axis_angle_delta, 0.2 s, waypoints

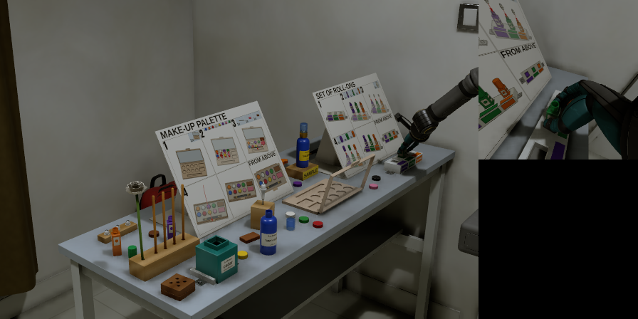R 549 -297 57, 58 -4 -82, -7 -100 -1, 32, tips 13 17 105, 18 62 106, 4 62 105. Base. Camera -264 1589 739, 59 -73 -34, -77 -63 0

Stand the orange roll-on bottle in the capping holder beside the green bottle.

position: -0.4 0.0 1.6; gripper: 3.5; thumb: 0.0 0.0 0.0; index: 0.0 0.1 0.0; middle: 0.0 0.2 0.1
base: 0.0 0.0 0.0
